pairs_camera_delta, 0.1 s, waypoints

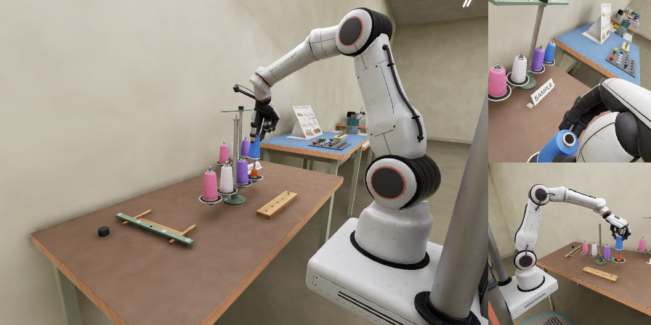R 55 -116 1158, -21 92 34, 43 -22 87, 35, tips 22 36 177, 34 93 178, 9 93 178, -14 61 79, -31 59 72. Base. Camera 458, 3 -96 -27

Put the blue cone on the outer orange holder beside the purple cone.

position x=-2 y=+78 z=+21 rotation rx=-0.2 ry=+0.2 rz=-1.8 grip=-15 thumb thumb_x=+2 thumb_y=+16 thumb_z=-4 index index_x=-1 index_y=-9 index_z=-2 middle middle_x=+0 middle_y=-6 middle_z=-2 ring ring_x=+0 ring_y=+0 ring_z=+0 little little_x=+1 little_y=+0 little_z=+0 | base forward=+0 left=+0 turn_left=+0.0
